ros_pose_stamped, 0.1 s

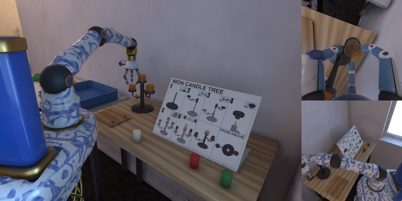R 680 -164 154, 0 1 -100, 69 -72 -1, 57, tips 0 -36 146, 32 18 146, -31 18 146. Base. Camera -545 -432 511, 92 10 -37, 11 -99 1
pose: {position: {x: 0.6797, y: -0.1643, z: 0.1541}, orientation: {x: -0.929, y: -0.371, z: -0.003, w: 0.005}}
gripper: {position: 0.0566}
thumb: {thumb_x: 0.0000, thumb_y: -0.0360, thumb_z: 0.1463}
index: {index_x: 0.0321, index_y: 0.0181, index_z: 0.1460}
middle: {middle_x: -0.0312, middle_y: 0.0179, middle_z: 0.1463}
base: {forward: 0.0000, left: 0.0000, turn_left: 0.000}

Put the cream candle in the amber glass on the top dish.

pose: {position: {x: 0.6583, y: -0.1549, z: 0.1771}, orientation: {x: -0.929, y: -0.371, z: -0.002, w: 0.006}}
gripper: {position: 0.0561}
thumb: {thumb_x: 0.0000, thumb_y: -0.0356, thumb_z: 0.1462}
index: {index_x: 0.0316, index_y: 0.0178, index_z: 0.1459}
middle: {middle_x: -0.0311, middle_y: 0.0178, middle_z: 0.1462}
